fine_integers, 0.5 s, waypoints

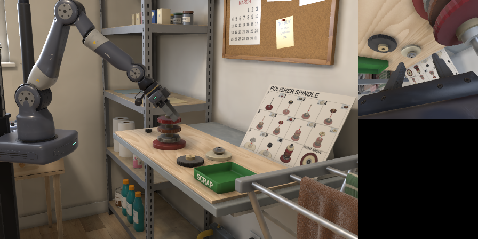R 626 72 998, 65 8 -75, -12 99 0, 60. Base. Camera 950 -1282 1277, -22 95 -21, 97 22 0
62571,7168,99758,-1527,24193,531,5999,0,0,0

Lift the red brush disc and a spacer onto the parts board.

54195,12681,103466,-3107,24143,1165,5999,-3,-2,1
